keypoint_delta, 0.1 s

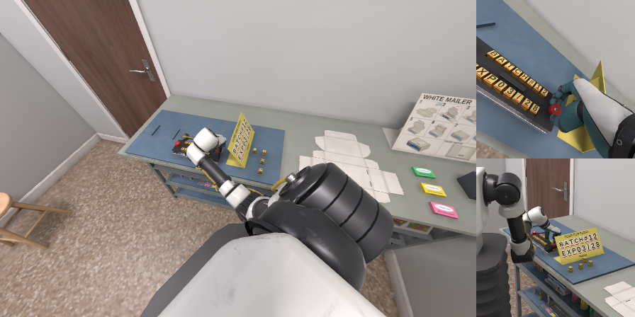R -115 629 524, -1 100 0, 19 0 98, 18, tips 8 31 123, 24 62 124, 7 67 125, -10 43 56, -22 42 50. Base. Head -46 53. Camera 1548, 0 80 60, 100 0 0

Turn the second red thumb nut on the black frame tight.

R503499501502500515498500486t509527490i499494498m499485494r500499500l500500500 B500500500
